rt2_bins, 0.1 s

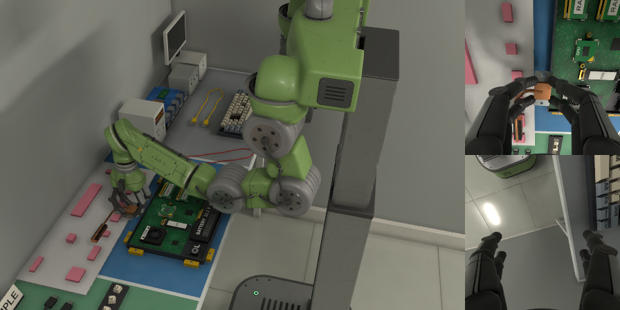R 139 -614 80, 0 0 -100, 96 -27 0, 126, tips 18 -74 147, 18 74 147, -18 74 147, -18 -74 147. L 477 141 69, 1 0 -100, -100 0 -1, 14, tips 19 15 145, 18 -15 145, -18 -19 146, -18 18 146. Base. Camera -48 1121 1109, 18 -77 -62, -97 -25 2

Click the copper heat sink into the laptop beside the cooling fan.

0 128 128 128 128 128 128 0 128 128 128 128 128 128 128 128 128 128 128 128 114 118 128 128 128 127 254 128 128 128 128 128 128 128 128 128 128 128 128 128 128 128
